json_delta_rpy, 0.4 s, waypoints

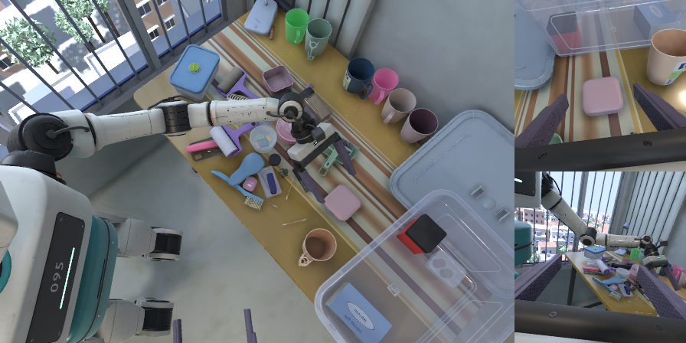R 392 -66 264, -19 98 -7, 98 20 5, 128. L 680 281 84, 55 -56 -62, -71 -70 -1, 111. Camera 473 9 986, -1 31 -95, 100 6 0

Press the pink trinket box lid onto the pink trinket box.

{"right": {"position": {"x": -0.1, "y": 0.1, "z": 0.0}}, "left": {"position": {"x": 15.4, "y": -14.3, "z": -21.0}}}
